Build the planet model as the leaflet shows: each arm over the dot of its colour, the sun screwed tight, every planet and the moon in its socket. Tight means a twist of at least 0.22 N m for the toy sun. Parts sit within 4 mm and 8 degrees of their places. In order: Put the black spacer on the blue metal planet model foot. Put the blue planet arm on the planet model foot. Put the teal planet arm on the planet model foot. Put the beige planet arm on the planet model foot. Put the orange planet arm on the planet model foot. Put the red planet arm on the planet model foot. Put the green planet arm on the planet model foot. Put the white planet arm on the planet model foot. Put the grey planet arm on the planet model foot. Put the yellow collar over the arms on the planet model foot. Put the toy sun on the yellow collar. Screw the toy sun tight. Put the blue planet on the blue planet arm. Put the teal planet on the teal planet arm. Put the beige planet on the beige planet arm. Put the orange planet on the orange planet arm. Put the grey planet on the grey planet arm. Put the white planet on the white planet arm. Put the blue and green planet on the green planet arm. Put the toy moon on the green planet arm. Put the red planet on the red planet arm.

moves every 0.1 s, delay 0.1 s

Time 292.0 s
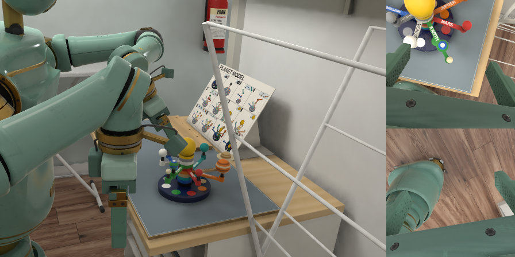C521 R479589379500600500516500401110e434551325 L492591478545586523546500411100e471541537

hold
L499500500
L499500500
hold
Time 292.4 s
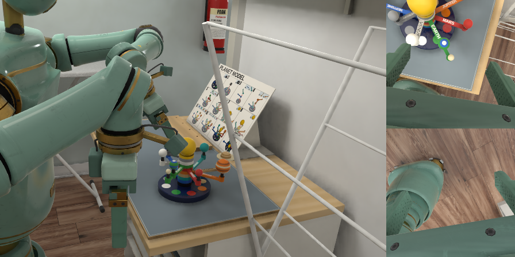C521 R479589379500600500516500401110e434551325 L491590478544587523546500411100e471540537

hold
hold
hold
hold
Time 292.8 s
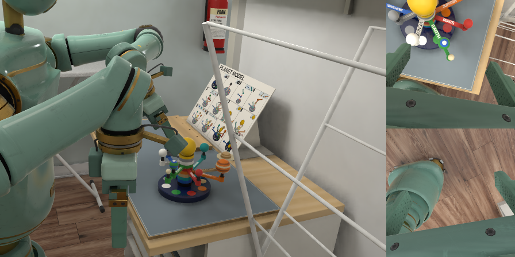C521 R479589379500600500516500401110e434551325 L491590478544587523546500411100e471541537

hold
hold
hold
hold
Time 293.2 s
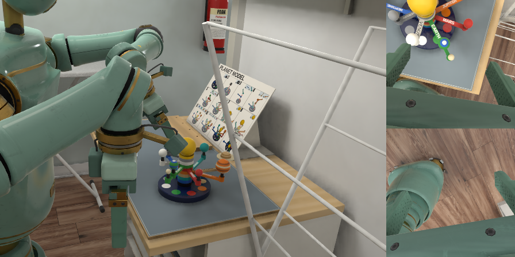C521 R479589379500600500516500401110e434551325 L491590478544587523546500411100e471541537

done
